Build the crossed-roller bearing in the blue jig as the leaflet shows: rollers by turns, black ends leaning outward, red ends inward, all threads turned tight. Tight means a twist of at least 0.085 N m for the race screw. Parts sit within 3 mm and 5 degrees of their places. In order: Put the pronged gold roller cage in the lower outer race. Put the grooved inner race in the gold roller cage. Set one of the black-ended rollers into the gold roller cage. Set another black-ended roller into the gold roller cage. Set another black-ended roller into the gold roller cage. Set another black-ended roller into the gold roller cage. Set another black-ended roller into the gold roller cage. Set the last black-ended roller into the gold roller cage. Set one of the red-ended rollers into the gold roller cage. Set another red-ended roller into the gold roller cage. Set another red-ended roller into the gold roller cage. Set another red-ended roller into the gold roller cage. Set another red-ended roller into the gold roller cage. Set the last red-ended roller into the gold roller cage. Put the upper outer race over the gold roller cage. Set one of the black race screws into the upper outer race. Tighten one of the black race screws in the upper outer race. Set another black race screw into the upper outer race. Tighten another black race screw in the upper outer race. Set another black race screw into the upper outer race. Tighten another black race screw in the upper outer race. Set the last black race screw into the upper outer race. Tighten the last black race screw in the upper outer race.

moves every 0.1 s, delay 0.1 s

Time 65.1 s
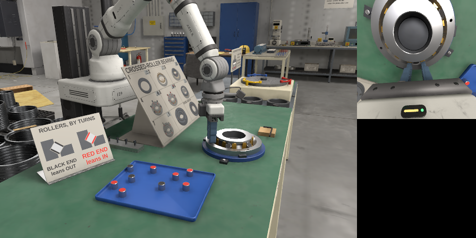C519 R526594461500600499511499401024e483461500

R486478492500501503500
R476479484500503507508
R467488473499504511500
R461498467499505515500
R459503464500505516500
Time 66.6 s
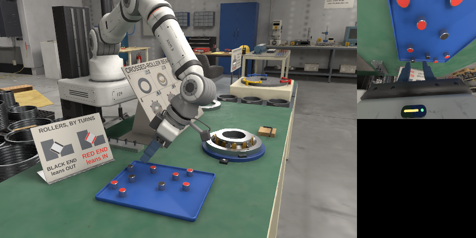C519 R475588416438578508488500401032e471485474

R483501485501502507500
R492500493
R497500498500500501500
hold
hold
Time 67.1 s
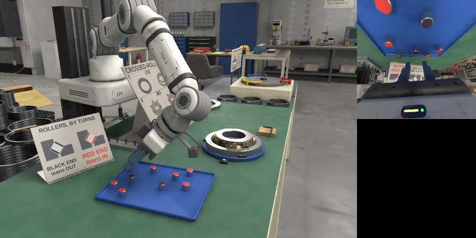C519 R466588409430571511485500401032e469494470

hold
R500507500
R499515500
R498519500
R499517500499500500500
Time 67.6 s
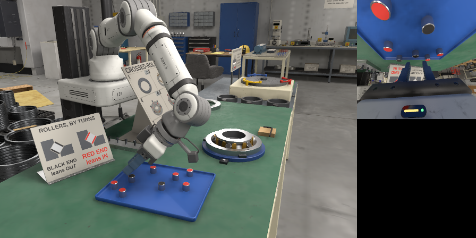C519 R466593409430571511485500401032e469497469

R500513500
R500508500
R500504500
hold
hold
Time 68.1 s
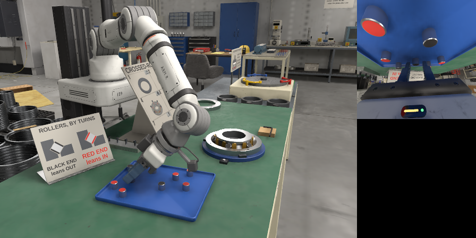C519 R466598409430571510485499401032e469501469

R500500500500500500481
hold
hold
hold
hold
hold
